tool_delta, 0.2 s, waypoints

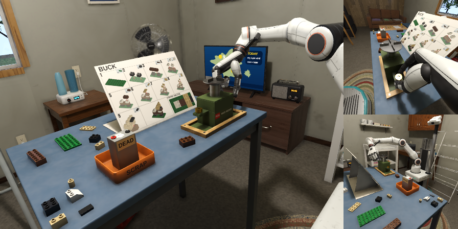R 219 302 936, 2 87 -49, -100 -1 -7, 12, tips 21 43 177, 22 90 179, 8 62 105, -14 58 93, -31 56 84. Base. Camera 398, -3 37 93, 100 9 0

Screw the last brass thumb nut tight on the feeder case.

R500500499499500503488t500502500i501496500m501500500r500500500l500500499 B500500500
